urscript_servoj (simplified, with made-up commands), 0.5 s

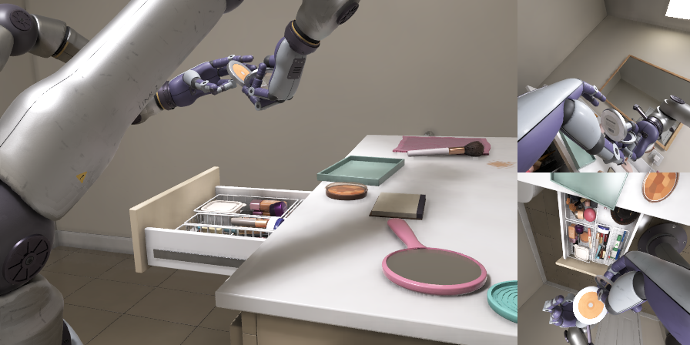R joints -12 45 49 27 79 103, 616 -21 375, 7 99 -9, -4 -8 -100, 0, tips 20 52 131, 24 68 137, 5 65 136, -11 28 71. L joints 5 46 76 100 66 -60, 624 40 388, -7 -100 0, -93 7 -36, 101, tips 16 7 137, 28 -110 138, 6 -111 137, -11 -31 88. Camera -147 -676 427, 74 63 -23, 64 -77 -4
right: servoj([-0.2104, 0.7888, 0.8587, 0.4784, 1.3724, 1.7967])
right: rq_move(255)
right: set_thumb([0.020, 0.052, 0.131])
right: set_index([0.024, 0.068, 0.137])
right: set_middle([0.005, 0.065, 0.136])
right: set_ring([-0.011, 0.028, 0.071])
left: servoj([0.0863, 0.7981, 1.3307, 1.7454, 1.1554, -1.0538])
left: rq_move(12)
left: set_thumb([0.016, 0.007, 0.137])
left: set_index([0.028, -0.110, 0.138])
left: set_middle([0.006, -0.111, 0.137])
left: set_ring([-0.011, -0.031, 0.088])

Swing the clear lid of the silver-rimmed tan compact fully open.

right: set_thumb([0.021, 0.069, 0.121])
right: set_index([0.022, 0.054, 0.131])
right: set_middle([0.005, 0.054, 0.131])
right: set_ring([-0.011, 0.029, 0.071])
left: servoj([0.0916, 0.8572, 1.4655, 2.0004, 1.2624, -1.0947])
left: rq_move(49)
left: set_thumb([0.017, -0.004, 0.138])
left: set_index([0.027, -0.102, 0.138])
left: set_middle([0.005, -0.103, 0.138])
left: set_ring([-0.011, -0.030, 0.087])
